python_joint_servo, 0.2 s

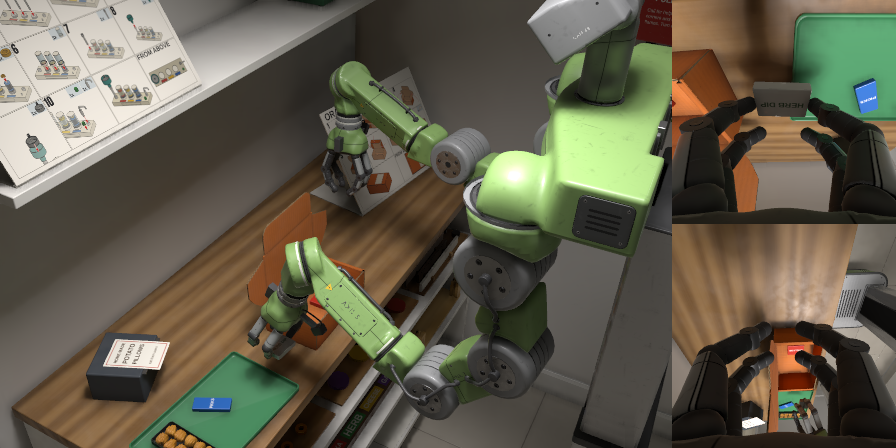R joints 12 21 71 20 73 -154 -124, 587 -274 1073, -4 13 -99, -100 1 4, 24, tips 19 -20 147, 18 20 147, -18 20 147, -18 -20 147. L joints -8 -11 39 93 41 -122 -47, 532 141 953, 37 -3 -93, 11 99 1, 52, tips 19 31 146, 18 -36 146, -18 -28 146, -18 28 146. Torso joints 773. Base. Camera -94 1002 1961, 40 -72 -57, -87 -48 0
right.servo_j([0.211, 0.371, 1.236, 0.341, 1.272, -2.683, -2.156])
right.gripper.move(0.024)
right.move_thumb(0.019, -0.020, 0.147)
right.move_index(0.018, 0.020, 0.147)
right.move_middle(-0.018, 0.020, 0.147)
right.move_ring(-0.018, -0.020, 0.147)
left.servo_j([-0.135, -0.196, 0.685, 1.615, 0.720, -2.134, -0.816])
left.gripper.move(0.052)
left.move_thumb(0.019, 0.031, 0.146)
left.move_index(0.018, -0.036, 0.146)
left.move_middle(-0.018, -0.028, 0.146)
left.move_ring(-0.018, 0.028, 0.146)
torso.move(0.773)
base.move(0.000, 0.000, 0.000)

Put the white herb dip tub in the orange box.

right.servo_j([0.212, 0.370, 1.238, 0.341, 1.273, -2.684, -2.155])
left.servo_j([-0.280, -0.141, 0.720, 1.540, 0.677, -2.160, -0.648])
left.gripper.move(0.037)
left.move_thumb(0.019, 0.028, 0.146)
left.move_index(0.018, -0.033, 0.146)
